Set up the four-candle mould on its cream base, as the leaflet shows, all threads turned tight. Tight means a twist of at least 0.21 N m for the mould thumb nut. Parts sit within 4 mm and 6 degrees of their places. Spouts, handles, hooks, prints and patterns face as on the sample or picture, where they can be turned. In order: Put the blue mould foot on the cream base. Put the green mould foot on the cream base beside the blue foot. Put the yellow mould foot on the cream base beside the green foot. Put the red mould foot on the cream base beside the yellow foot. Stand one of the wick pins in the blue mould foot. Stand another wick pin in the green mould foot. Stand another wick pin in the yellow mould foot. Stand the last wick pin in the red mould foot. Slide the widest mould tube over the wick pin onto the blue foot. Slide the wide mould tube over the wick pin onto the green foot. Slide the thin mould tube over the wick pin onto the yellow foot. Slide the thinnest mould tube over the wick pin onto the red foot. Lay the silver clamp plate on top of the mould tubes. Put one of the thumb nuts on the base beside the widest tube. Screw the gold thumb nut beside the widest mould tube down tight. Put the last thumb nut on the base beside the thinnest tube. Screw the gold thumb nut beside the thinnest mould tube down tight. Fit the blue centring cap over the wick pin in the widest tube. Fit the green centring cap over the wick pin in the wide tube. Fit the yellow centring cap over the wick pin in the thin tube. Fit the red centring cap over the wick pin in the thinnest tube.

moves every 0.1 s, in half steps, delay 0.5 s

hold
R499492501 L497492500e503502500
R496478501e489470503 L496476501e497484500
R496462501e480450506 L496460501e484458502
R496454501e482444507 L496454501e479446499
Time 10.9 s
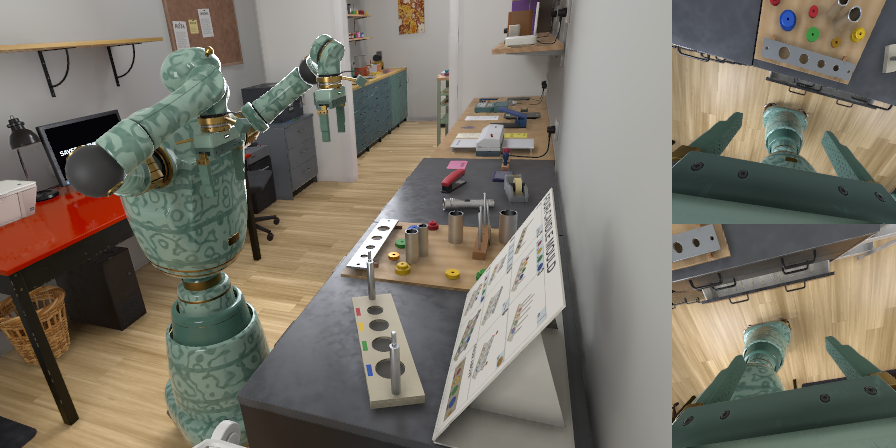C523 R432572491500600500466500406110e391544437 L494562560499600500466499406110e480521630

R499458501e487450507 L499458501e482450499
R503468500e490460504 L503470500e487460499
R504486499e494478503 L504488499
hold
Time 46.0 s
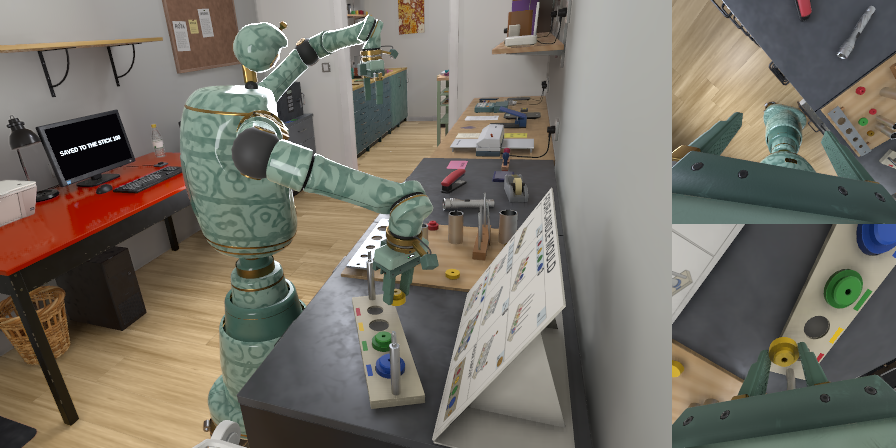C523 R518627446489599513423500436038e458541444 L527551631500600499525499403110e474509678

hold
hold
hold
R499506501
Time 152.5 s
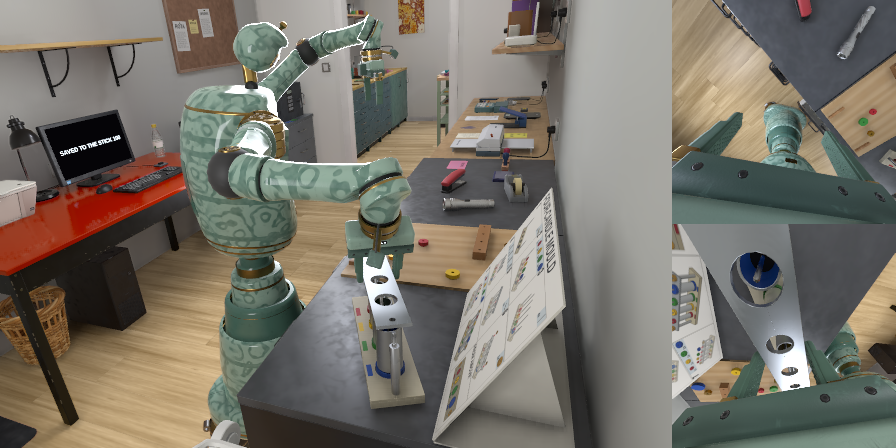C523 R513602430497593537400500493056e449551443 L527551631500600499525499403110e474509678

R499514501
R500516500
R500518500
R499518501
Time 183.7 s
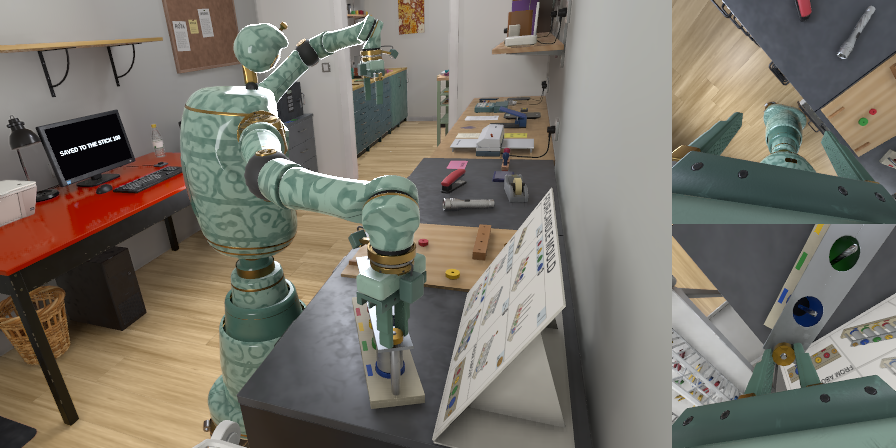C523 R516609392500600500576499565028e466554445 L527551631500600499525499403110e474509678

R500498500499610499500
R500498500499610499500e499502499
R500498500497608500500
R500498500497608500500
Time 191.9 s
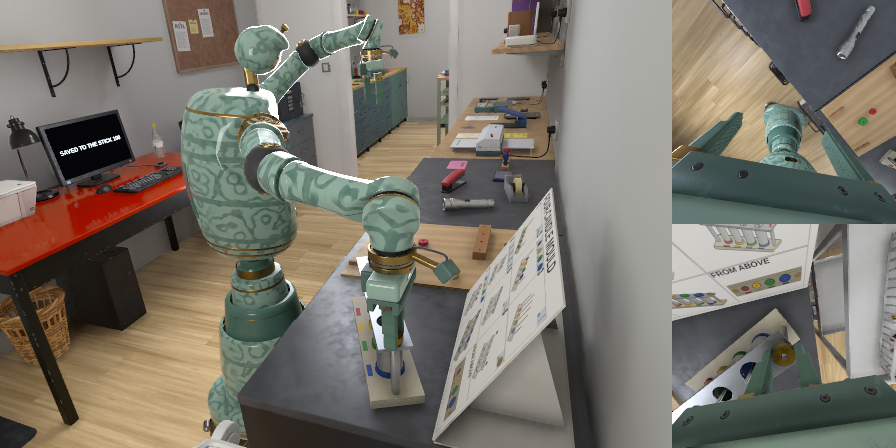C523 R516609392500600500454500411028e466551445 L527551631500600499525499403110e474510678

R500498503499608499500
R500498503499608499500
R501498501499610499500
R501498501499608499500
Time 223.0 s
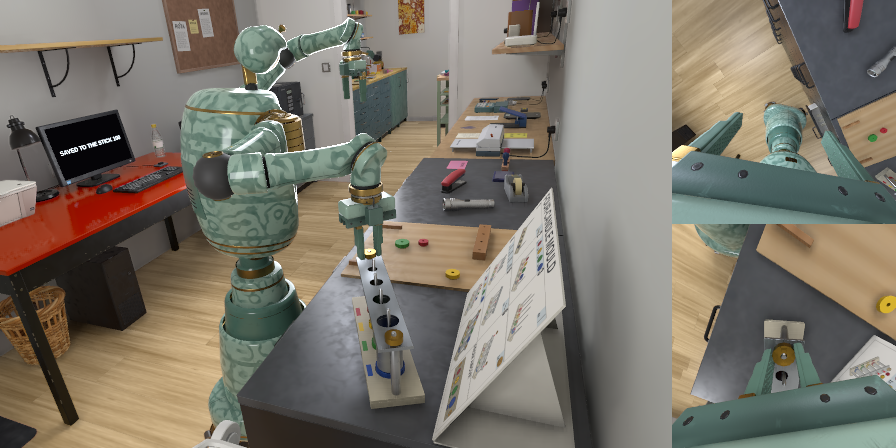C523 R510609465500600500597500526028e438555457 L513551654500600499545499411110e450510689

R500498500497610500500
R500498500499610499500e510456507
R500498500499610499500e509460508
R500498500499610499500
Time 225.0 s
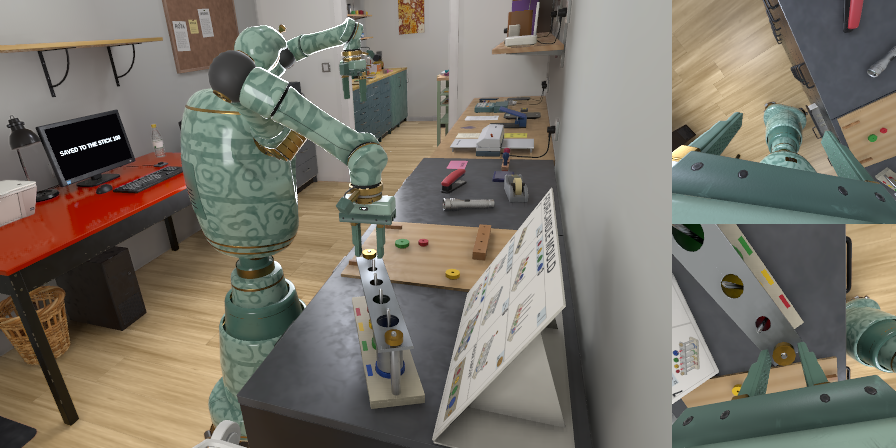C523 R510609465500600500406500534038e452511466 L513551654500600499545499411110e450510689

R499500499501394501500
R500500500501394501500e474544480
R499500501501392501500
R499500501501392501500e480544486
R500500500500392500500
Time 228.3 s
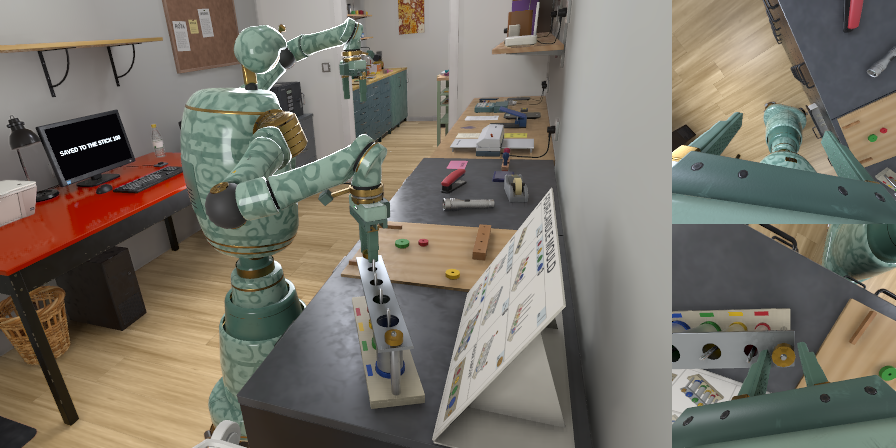C523 R511609465500600500473500596038e440571458 L513551654500600499545499411110e451510689

R499500501499544499500e496490499
R499500501499590499500
R499500501499608499500e491458494
R497500500499610499500e493458496
R497500500499608501500e496460496
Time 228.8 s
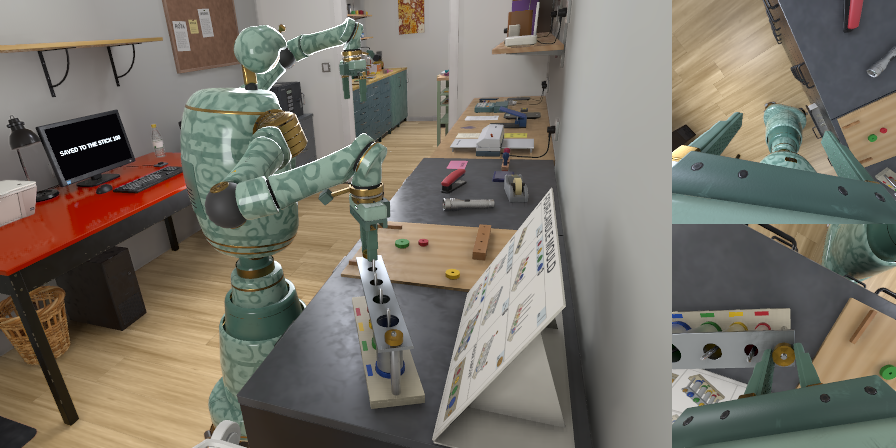C523 R510609465500600500474500597028e440571458 L513551654500600499545499411110e451510689

R499500501499610501500
R499500501497610500500e497454497
R499500501497610500500
R499500501500608500500e501454499
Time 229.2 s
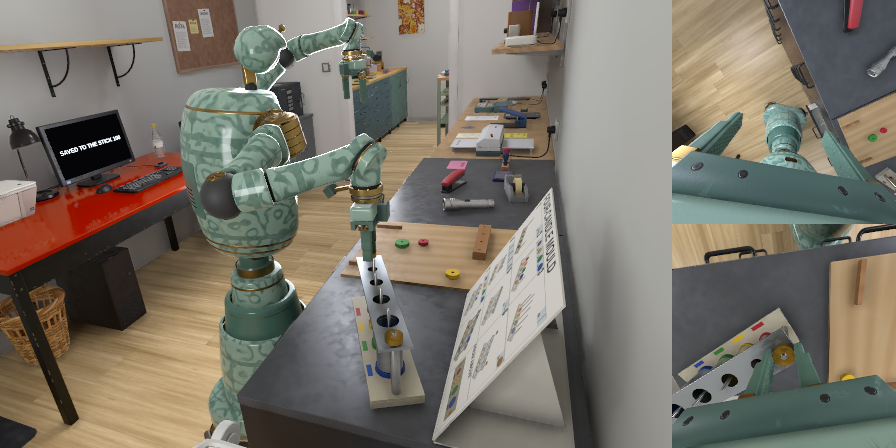C523 R511609465501600500546500589028e439564457 L513551654500600499545499411110e451510689

R499500501500610500500e503458500
R499498501500610500500
R499498501499608499500e504456504
R499498501499610499500e504462504
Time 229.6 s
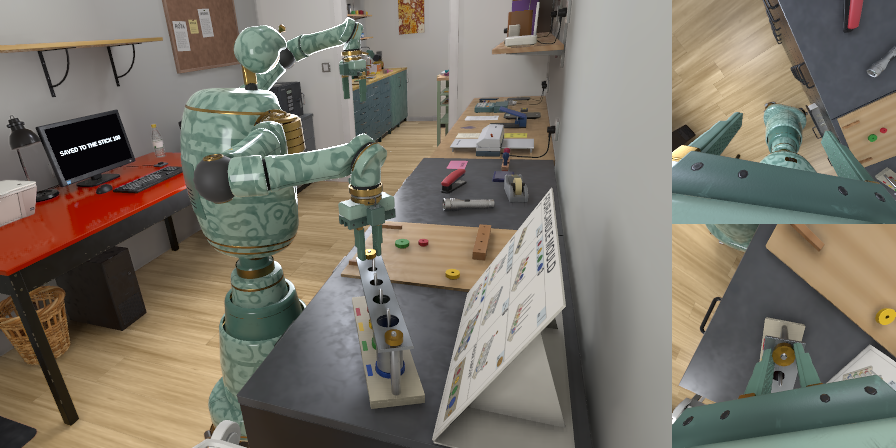C523 R510609465500600500593500537028e438557457 L512551654500600499545499411110e451510689

R500498500499610499500
R500498500499608499500e511454506
R500498500499608499500e509460506
R500498500499608499500
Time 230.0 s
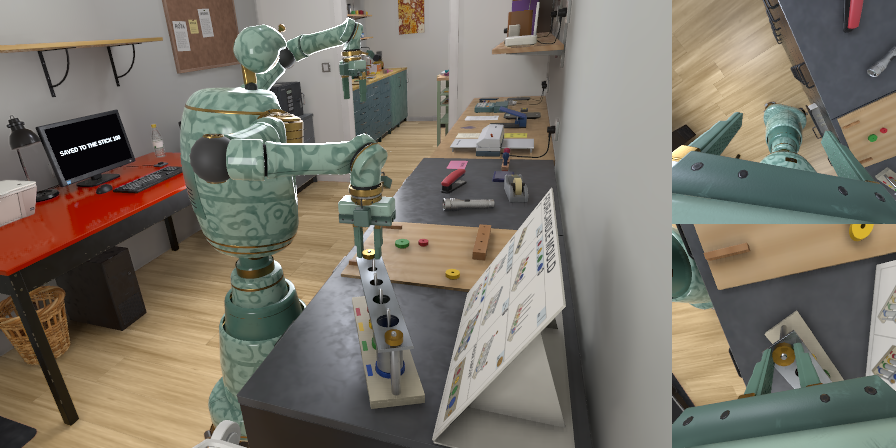C523 R510609465500600500586500449028e439545457 L513551654500600499545499411110e451510689

R500498500497608500500e514458508
R500498500497608500500
R500498500497608500500e514458511
R500498500497606500500
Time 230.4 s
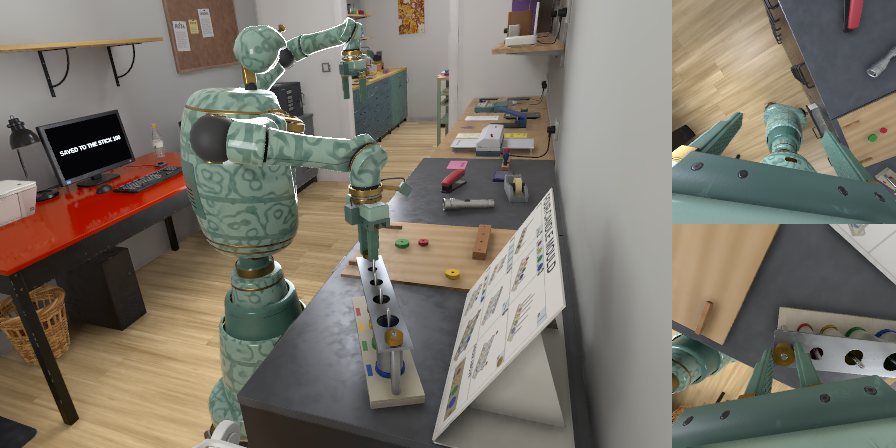C523 R510609465500600501521501402028e440535458 L513551654500600499545499411110e451510689

R500498500497606500500e519458513
R500498500497608500500
R500498500497608500500e523456517
R499498499497608500500
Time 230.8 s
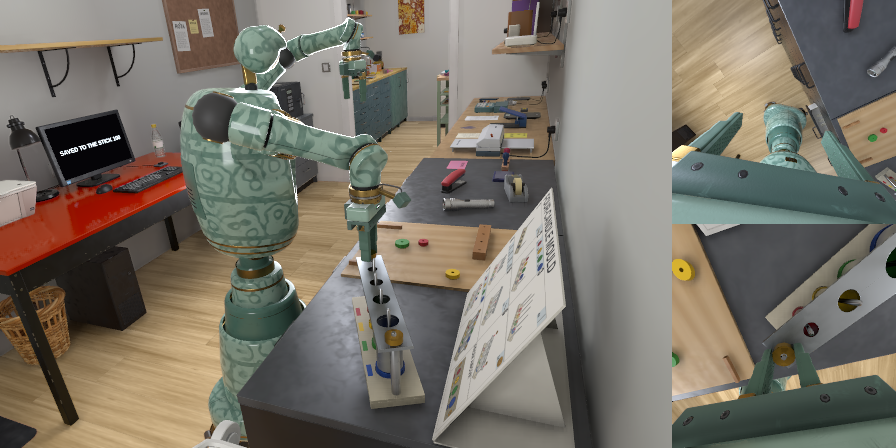C523 R510610465500600501442501418028e443526460 L513551654500600499545499411110e451510689

R499498499497600500510e524460518
R499498499499562499500
R499498499500522500500
hold
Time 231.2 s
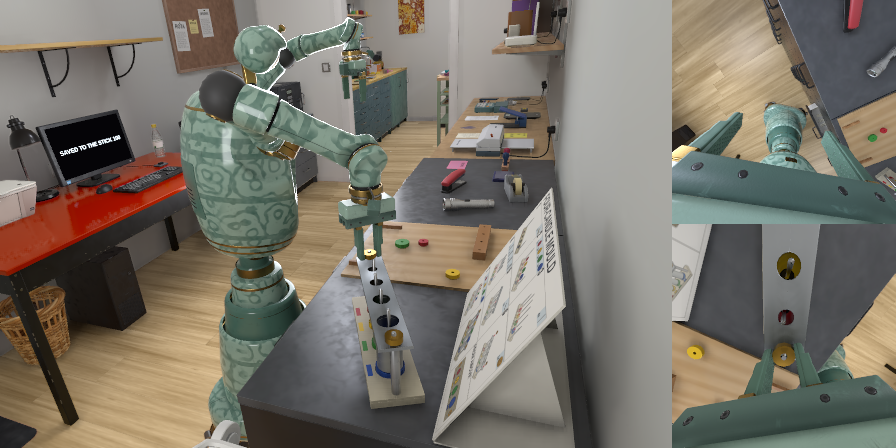C523 R510610465500600501403500476028e447519462 L512551654500600499545499411110e451510689

hold
hold
R500498500500454500500
R500498500500408500500e476536482
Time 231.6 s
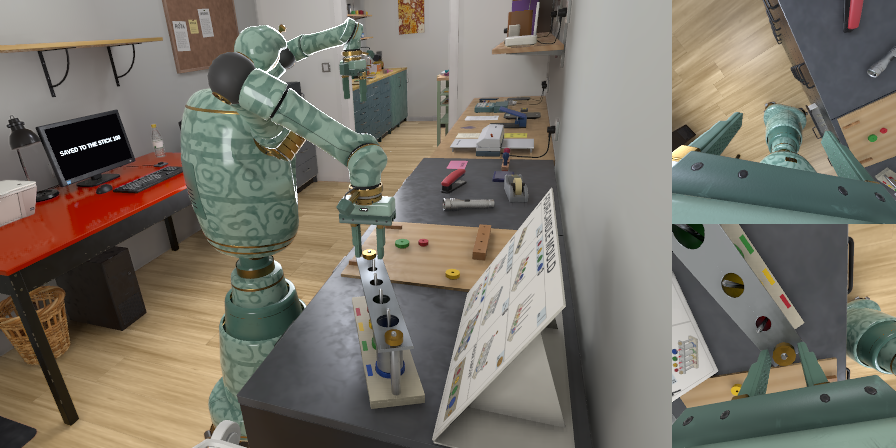C523 R510609465500600500406500534038e451512466 L513551654500600499545499411110e451510689

R500500500500392500500
R497500500501392501500e476544482
R497500500500390503500
R500500500501392501500e481544487
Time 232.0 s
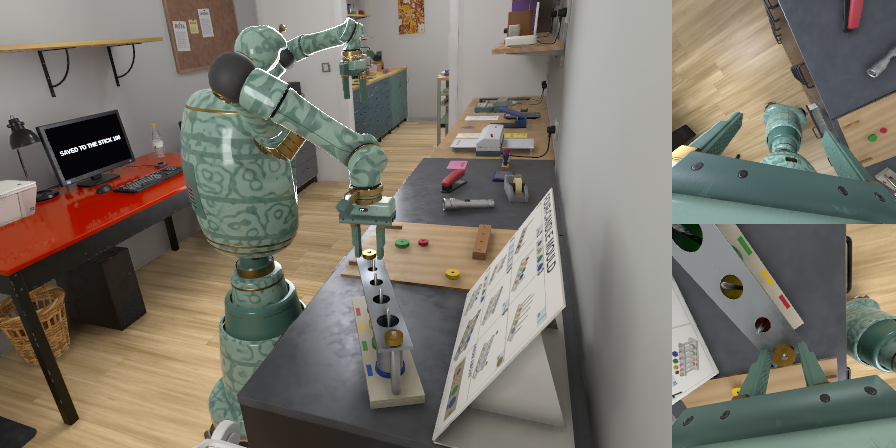C523 R510609465500600500405500530038e452512466 L513551654500600499545499411110e451510689

R500500500501392501500
R500500500501392501500e484544487
R499500501501390501500
R500500500500392500500e487544490
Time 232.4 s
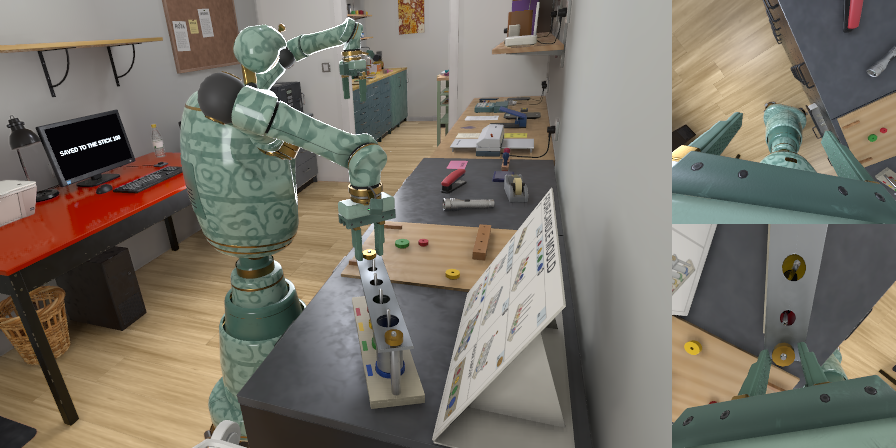C523 R510609465500600500413500451038e446520462 L513551654500600499545499411110e451510689

R500500500500392500500
R500500500501392501500e490544493
R500500500500392503500
R499500501500392500500e493542496
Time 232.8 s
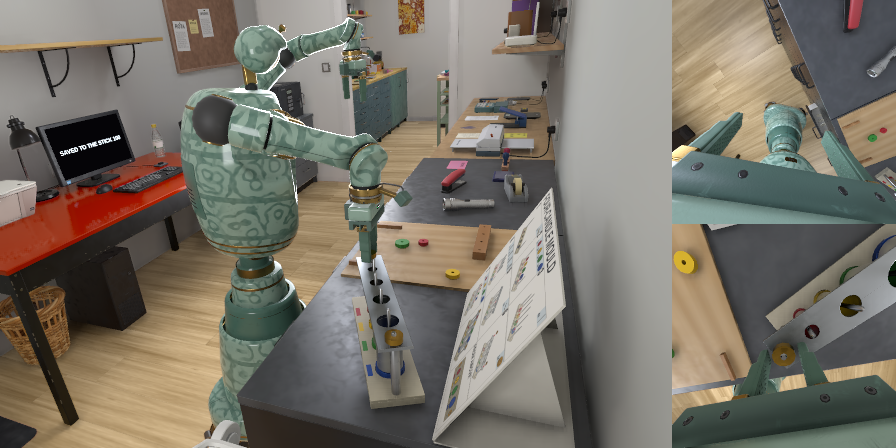C523 R510609465500600500487500401038e442532459 L513551654500600499545499411110e451510689

R497500500501392501500e493546496
R499500499501392501500
R500500500500392500500e499542499
R500500500500392500500e497546500
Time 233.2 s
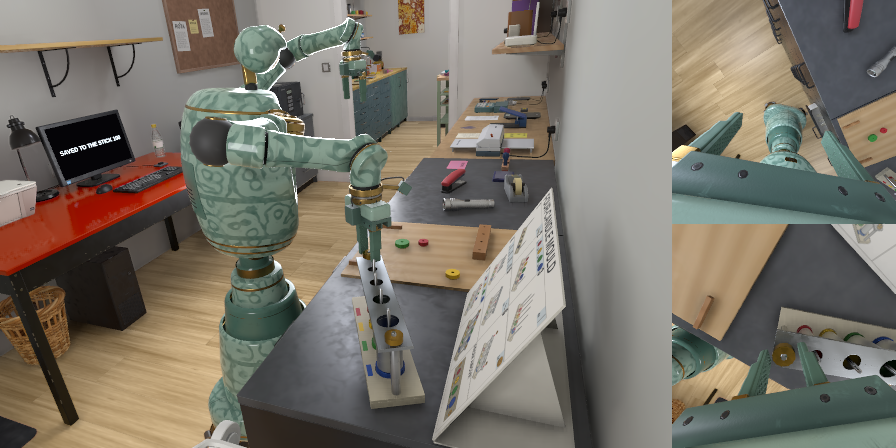C523 R511609465500600500564500423038e440541457 L513551654500600499545499411110e451510689

R499498501501392501500e500544500
R499498501501392501500
R500500500500392500500e501540501
R500500500500392500500e503546503
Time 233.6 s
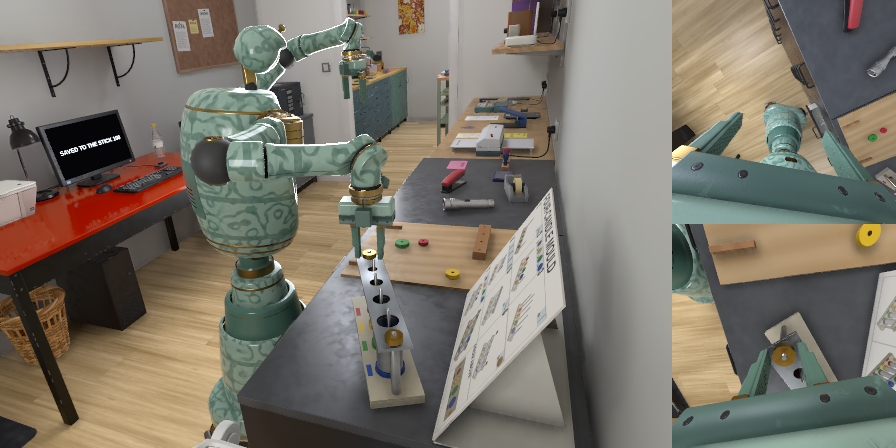C523 R510609465500600500599500484038e438548457 L513551654500600499545499411110e451510689

R500500500501392501500e504550504
R500500500501390501500
R500500500501392501500e507540504
R497500500501400501500
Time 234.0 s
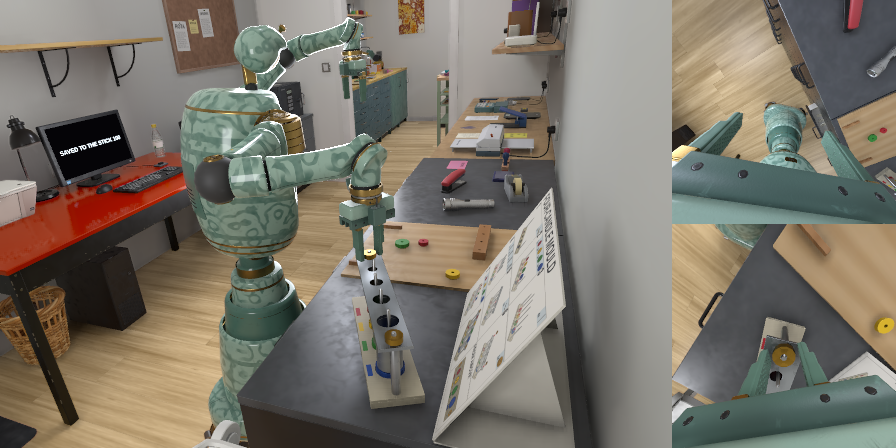C523 R510609465500600500572500570038e438560457 L513551654500600499545499411110e451510689

R497500500500438500500
R500498500500478500500
hold
R500500500500500500462
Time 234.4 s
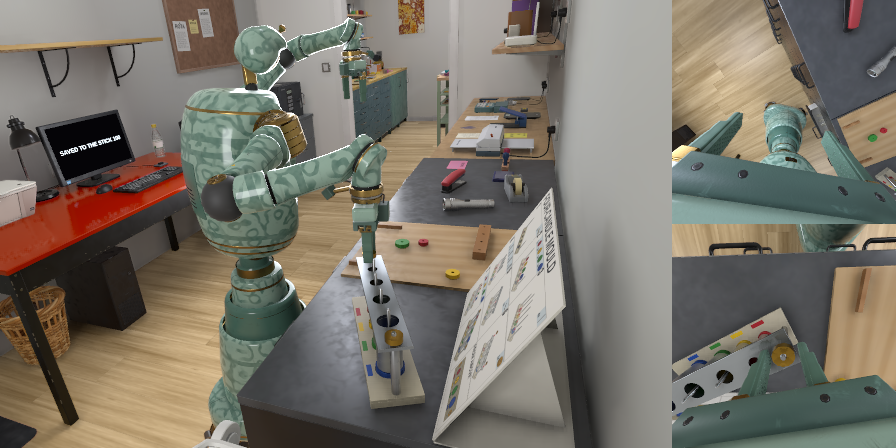C523 R511609465500600500507500600038e439567457 L513551654500600499545499411110e451510689

hold
hold
hold
hold
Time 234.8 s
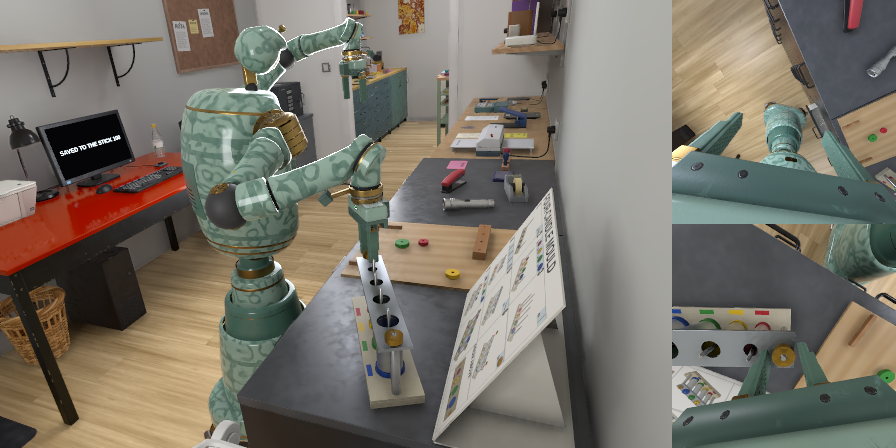C523 R510609465500600500469500595038e440572458 L513551654500600499545499411110e451510689

hold
R499500501500548500500e499490499
R499500501500592500500
R499500501499608499500e491460494
R499500501499610499500
R499500501499610499500e493452496
R499500501499610501500e499458496
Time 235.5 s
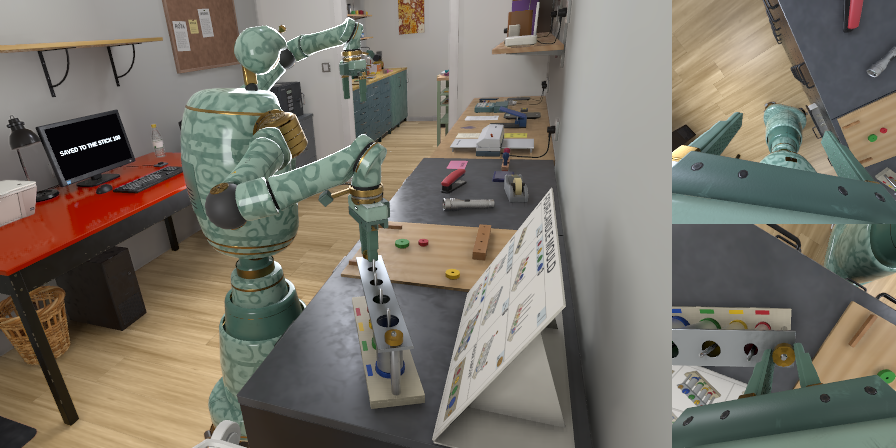C523 R510609465500600500474500597028e440571458 L513551654500600499545499411110e451510689

R499500501499610501500
R499498501499610501500e500454497
R499498501497608500500
R499498501497610500500e503454500
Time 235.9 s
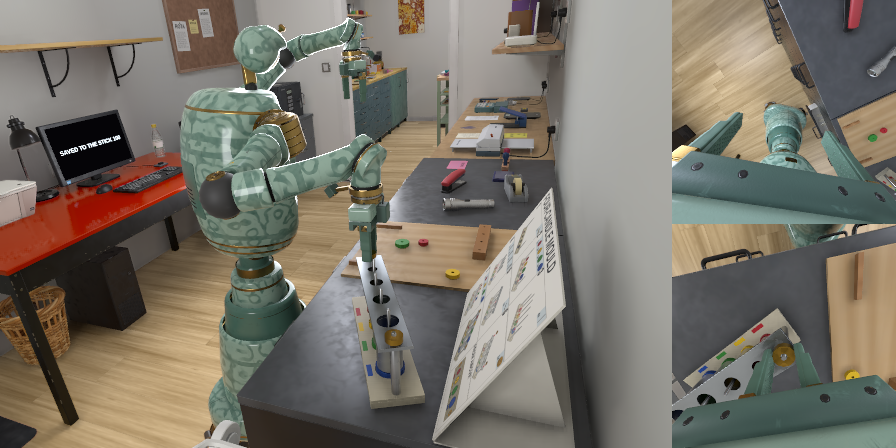C523 R510609465500600500552500586028e438562457 L513551654500600499545499411110e451510689

R499498501500610500500
R499498501500610500500e504456501
R500498500499608499500
R500498500499608499500e507458504
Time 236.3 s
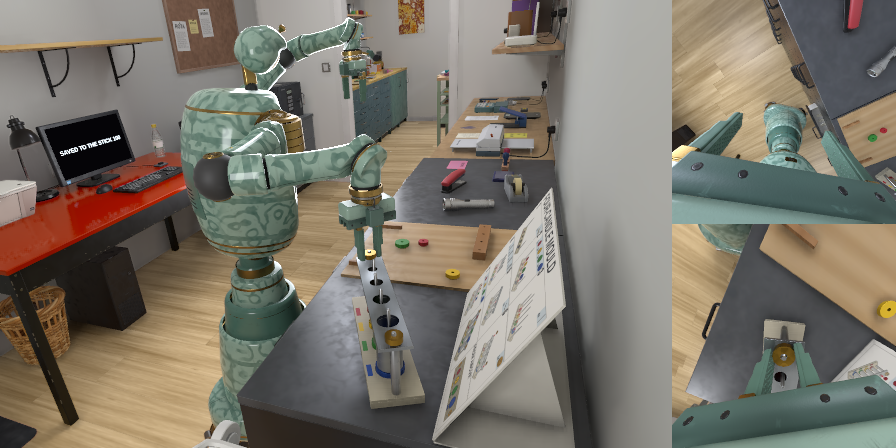C523 R510610465500600500595500530028e438555457 L513551654500600499545499411110e451510689

R500498500499610499500
R500498500499610499500e507458507
R500498500497608500500
R500498500497608500500e513458507
